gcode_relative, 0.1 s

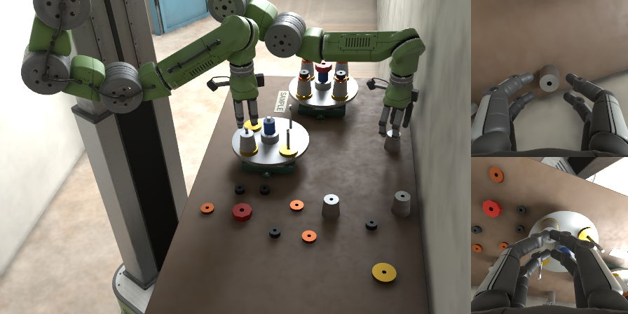R 295 101 164, 0 0 -100, -75 66 0, 0, tips 18 -6 147, 18 6 147, -18 8 146, -18 -5 147. L 571 411 70, 0 0 -100, -13 99 0, 51, tips 19 33 147, 18 -34 147, -18 -34 147, -18 33 147. Base. Camera 1071 -732 960, -55 55 -63, 75 65 -8

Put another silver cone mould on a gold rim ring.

T1 G91 G1 X0.0 Y0.0 Z0.0 A0.0 B0.0 C0.0 S0.2
T1 M100 (index) 0.0 1.0 -0.1
T2 G91 G1 X0.0 Y0.0 Z0.0 A0.0 B0.0 C0.0 S50.8
